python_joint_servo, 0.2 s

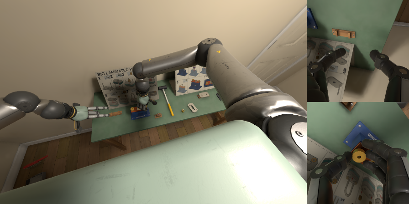R joints 85 19 -107 96 -72 -7 34, 480 -64 961, 0 0 -100, -68 74 0, 22, tips 0 -19 145, 23 16 146, 0 21 147, -23 16 146. L joints 71 69 -85 123 -64 -17 45, 467 268 1018, 25 -19 -95, 8 98 -18, 44, tips 0 31 145, 23 -103 129, 0 -30 147, -23 -103 129. Torso joints 888. Base. Head -16 58. Camera 120 -18 1600, 50 -15 -85, -28 -96 0
right.servo_j([1.482, 0.334, -1.874, 1.681, -1.248, -0.118, 0.599])
right.gripper.move(0.022)
right.move_thumb(0.000, -0.019, 0.145)
right.move_index(0.023, 0.016, 0.146)
right.move_middle(0.000, 0.021, 0.147)
right.move_ring(-0.023, 0.016, 0.146)
left.servo_j([1.241, 1.203, -1.491, 2.139, -1.115, -0.293, 0.779])
left.gripper.move(0.044)
left.move_thumb(0.000, 0.031, 0.145)
left.move_index(0.023, -0.103, 0.129)
left.move_middle(0.000, -0.030, 0.147)
left.move_ring(-0.023, -0.103, 0.129)
torso.move(0.888)
base.move(0.000, 0.000, 0.000)
head.move(-0.286, 1.021)

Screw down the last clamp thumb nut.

right.servo_j([1.467, 0.335, -1.858, 1.671, -1.258, -0.127, 1.070])
right.gripper.move(0.007)
right.move_thumb(0.000, -0.017, 0.144)
right.move_index(0.023, 0.015, 0.146)
right.move_middle(0.000, 0.016, 0.146)
left.servo_j([1.238, 1.201, -1.493, 2.135, -1.110, -0.295, 0.776])
torso.move(0.890)
base.move(0.000, 0.000, 0.001)
head.move(-0.284, 1.019)
